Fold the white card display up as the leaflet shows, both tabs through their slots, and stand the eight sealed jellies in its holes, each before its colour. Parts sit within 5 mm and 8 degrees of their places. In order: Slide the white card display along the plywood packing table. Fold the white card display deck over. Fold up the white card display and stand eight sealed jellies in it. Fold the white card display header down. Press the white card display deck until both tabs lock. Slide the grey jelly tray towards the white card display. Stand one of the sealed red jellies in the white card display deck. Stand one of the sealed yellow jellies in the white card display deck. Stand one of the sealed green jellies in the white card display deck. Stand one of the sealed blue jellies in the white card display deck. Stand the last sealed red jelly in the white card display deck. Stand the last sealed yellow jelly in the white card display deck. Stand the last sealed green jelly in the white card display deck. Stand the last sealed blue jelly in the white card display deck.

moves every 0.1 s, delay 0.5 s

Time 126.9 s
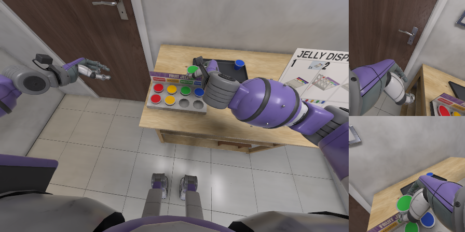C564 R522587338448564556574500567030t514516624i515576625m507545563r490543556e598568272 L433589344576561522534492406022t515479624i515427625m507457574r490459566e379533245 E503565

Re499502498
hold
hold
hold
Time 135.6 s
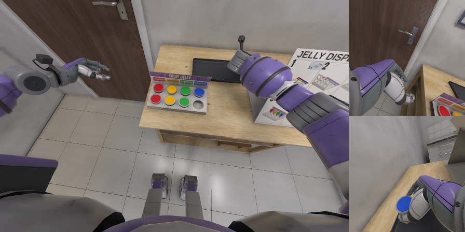C564 R594602384501562579600500498030t515515624i515576625m507544564r490542556e597562278 L433589344576561522534492406022t515479624i515427625m507457574r490459566e379533245 E503565

R466502453499486500500e515499478
R466501453499486500500e513498479
R466502453498487499500e510499482
R465501456499487500500e507501485
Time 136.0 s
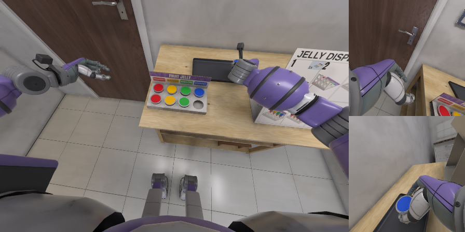C564 R581600367488563577599500515031t515515624i515576625m507545563r490542556e608561266 L434589344576561522534492406022t515479624i515427625m507457574r490459566e379533245 E503565

R462501459499487500500e503504489
R458501463499486500500e498508494
R454501467499486500500e492512500
R452502472499486500500e487516504
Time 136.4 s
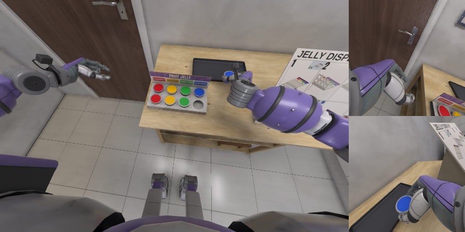C564 R566600347474564573594499534031t515515624i515576625m507545563r490542556e613560258 L433589344576561522534492406022t515479624i515427625m507457574r490459566e379533245 E503565

R455502478499488500500e485516507
R470508486499492500500
R485513493
R496510498
